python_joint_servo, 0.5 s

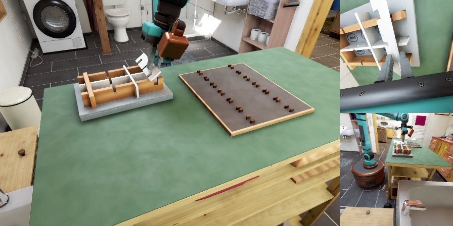R joints -9 -4 106 -18 73 -13, 637 28 954, 14 -28 -95, -43 85 -32, 16. Base. Camera 1261 112 1253, -79 -4 -62, -5 100 0
arm.servo_j([-0.165, -0.071, 1.848, -0.320, 1.276, -0.225])
arm.gripper.move(0.016)
base.move(0.000, 0.000, 0.000)

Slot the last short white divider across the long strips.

arm.servo_j([-0.075, -0.044, 1.788, -0.122, 1.344, -0.371])
arm.gripper.move(0.012)
